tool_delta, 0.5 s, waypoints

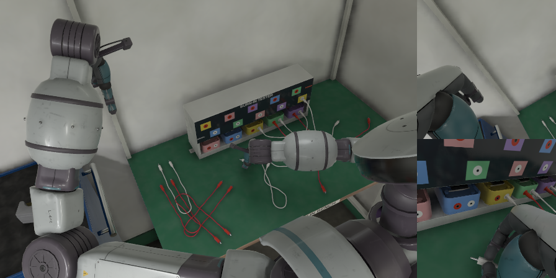R 70 1162 947, -30 95 6, 38 6 92, 0, tips 24 45 132, 27 69 135, 9 54 83. L -328 585 743, 0 100 0, 43 0 -90, 84, tips 22 14 152, 22 -126 154, 8 -55 93. Base. Camera 1190, -6 73 68, 100 8 0

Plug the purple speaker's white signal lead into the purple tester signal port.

R480573418505504533500t501508497i501492496m500501496 L500500500500500500500t500500500i500496498m500501500 B500500500
